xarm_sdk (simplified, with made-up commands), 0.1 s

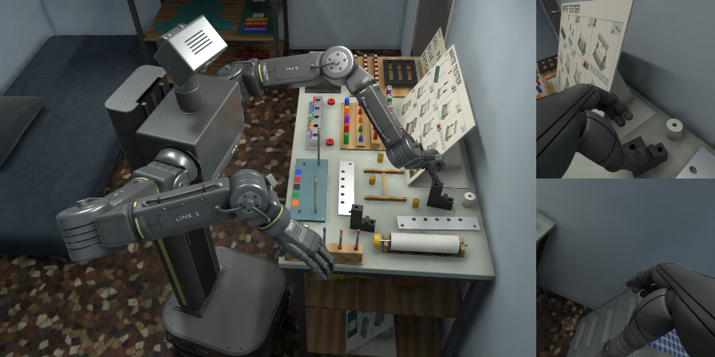R 466 -326 390, 0 0 -100, 100 0 0, 81, tips 13 -10 103, 18 89 104, 3 90 105, -11 90 102, -24 88 86. L 685 231 143, 51 -1 -86, -2 -100 0, 38, tips 13 -14 104, 20 -65 106, 5 -65 105, -8 -34 55, -18 -33 50. Base. Camera 647 -832 1190, -30 62 -72, 93 36 -7
right.set_servo_cartesian([466.2, -326.5, 389.6, -179.9, -0.1, 90.0])
right.set_gripper_position(850)
right.move_thumb(12.5, -10.3, 103.3)
right.move_index(17.7, 89.0, 104.3)
right.move_middle(3.3, 89.6, 105.3)
right.move_ring(-10.5, 89.9, 102.2)
right.move_little(-23.6, 87.9, 85.8)
left.set_servo_cartesian([685.2, 230.6, 143.4, 179.9, -30.7, -1.3])
left.set_gripper_position(402)
left.move_thumb(12.9, -14.2, 104.4)
left.move_index(19.8, -65.0, 105.6)
left.move_middle(5.3, -64.9, 105.3)
left.move_ring(-8.4, -34.1, 55.4)
left.move_little(-17.7, -32.7, 49.9)
base.move(0.0, 0.0, 0.0)

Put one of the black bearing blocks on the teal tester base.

right.set_servo_cartesian([465.9, -326.4, 389.7, -179.8, -0.1, 90.0])
left.set_servo_cartesian([688.4, 236.7, 125.3, 180.1, -31.7, 1.1])
left.set_gripper_position(411)
left.move_thumb(12.9, -13.4, 104.5)
left.move_index(19.7, -65.3, 105.6)
left.move_middle(5.2, -65.3, 105.4)
left.move_ring(-8.5, -34.3, 54.9)
left.move_little(-18.1, -32.6, 49.4)
base.move(-0.2, 0.2, 0.0)
